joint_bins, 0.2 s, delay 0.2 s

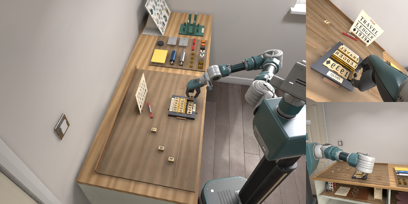R joints 99 132 -116 130 56 -46 28, 264 -470 938, 0 0 -100, 94 -34 0, 13, tips 15 27 124, 15 66 126, 6 44 66, -10 41 59, -21 41 53. Torso joints 741. Base. Camera 623 488 2030, -8 -65 -75, -99 14 -2

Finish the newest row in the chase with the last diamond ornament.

131 127 123 125 123 131 131 0 128 128 128 128 128 128 128 128 128 128 128 128 128 128 128 128 128 128 128
